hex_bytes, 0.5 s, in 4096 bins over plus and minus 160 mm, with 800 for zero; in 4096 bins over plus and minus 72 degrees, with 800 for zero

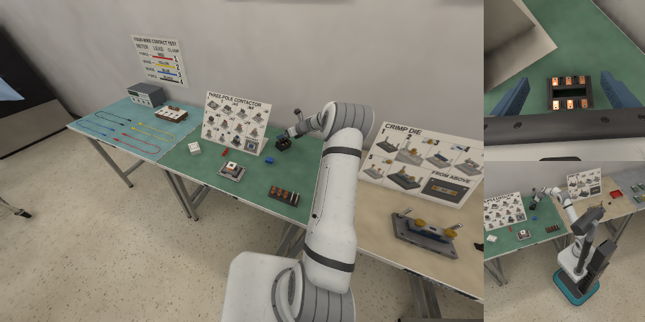R 258 582 781, -38 72 58, 83 -1 56, 96. Base. Head 9 46. Camera 687, 0 72 69, 100 0 0

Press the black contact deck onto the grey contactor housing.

7618298A18087EE80F21A800800800800800
